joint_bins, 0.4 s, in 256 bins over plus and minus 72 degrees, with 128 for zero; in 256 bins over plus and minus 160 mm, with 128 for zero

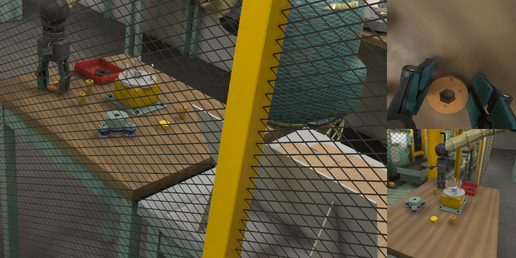R joints 134 35 28 88 -50 -64 1, 823 -356 23, 0 0 -100, 39 -92 0, 56. Torso joints 431. Camera 1785 897 726, -71 -53 -46, -64 76 12

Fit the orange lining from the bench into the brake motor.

138 125 129 133 133 123 141 104 129
